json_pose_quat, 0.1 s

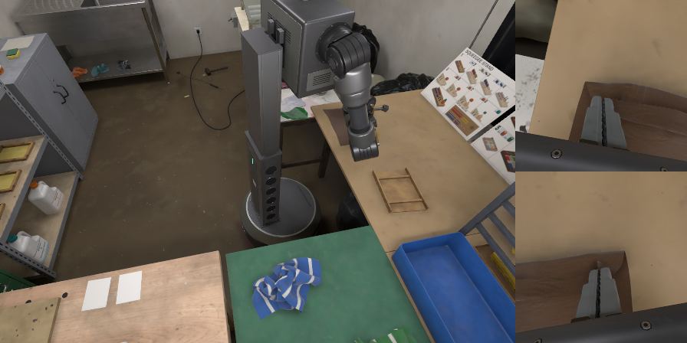R 412 -131 890, 36 -6 -93, -18 -98 -1, 2. L 461 92 891, 37 -7 -93, -19 -98 -1, 2. Base. Camera -466 -911 1864, 21 60 -77, 93 -37 -4
{"right": {"position": [0.412, -0.131, 0.890], "rotation": [0.014, 0.978, -0.091, 0.188], "gripper": 0.002}, "left": {"position": [0.461, 0.092, 0.891], "rotation": [0.016, 0.977, -0.095, 0.191], "gripper": 0.002}, "base": [0.000, 0.000, 0.000]}

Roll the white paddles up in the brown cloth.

{"right": {"position": [0.402, -0.129, 0.885], "rotation": [0.018, 0.976, -0.090, 0.199], "gripper": 0.000}, "left": {"position": [0.452, 0.096, 0.886], "rotation": [0.019, 0.976, -0.094, 0.197], "gripper": 0.000}}
